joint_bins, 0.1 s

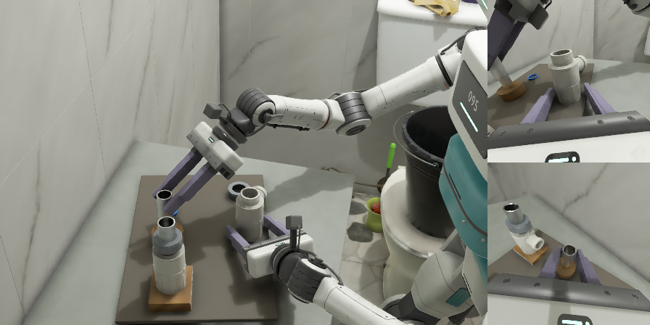R joints 55 4 -39 74 -151 64 10, 710 21 117, 68 40 -62, 51 -86 0, 39. L joints 40 38 -61 93 -75 24 -56, 541 -8 27, 39 -87 -31, -91 -41 0, 77. Torso joints 346. Base. Camera 558 913 852, 0 -81 -58, -100 -1 2

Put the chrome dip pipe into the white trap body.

128 128 128 128 128 128 128 43 128 127 128 127 128 128 128 73 128 128 128 128
